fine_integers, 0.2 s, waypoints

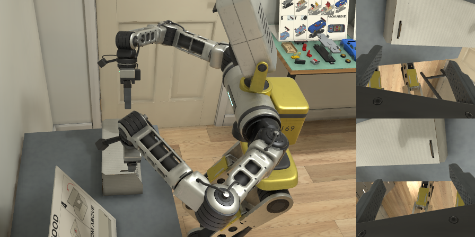R 441 -99 202, -1 42 -91, 2 -91 -42, 90. L 435 144 200, 0 -42 -91, 2 -91 42, 90. Base. Camera 464 980 1068, -14 -74 -65, -99 11 9
44103,-9927,20155,-27059,-250,77,9012,43473,14364,20016,27060,289,4,9005,0,0,0

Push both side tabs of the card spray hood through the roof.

done
